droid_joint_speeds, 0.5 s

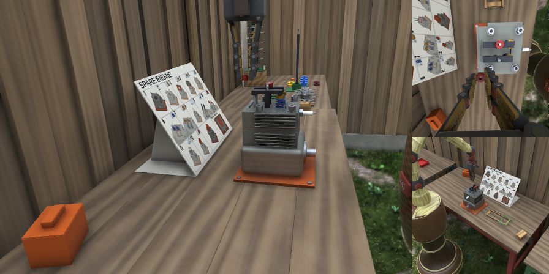R joints 16 6 33 96 1 45 -107, 535 -138 276, 1 1 -100, -100 -1 -1, 18. Torso joints 271. Base. Camera 390 629 381, 31 -89 -33, -95 -30 -7

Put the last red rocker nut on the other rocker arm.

[0.15, -0.10, 0.05, 0.14, -0.01, -0.09, -0.77, 0.94, 0.000, 0.000, 0.000, 0.000]
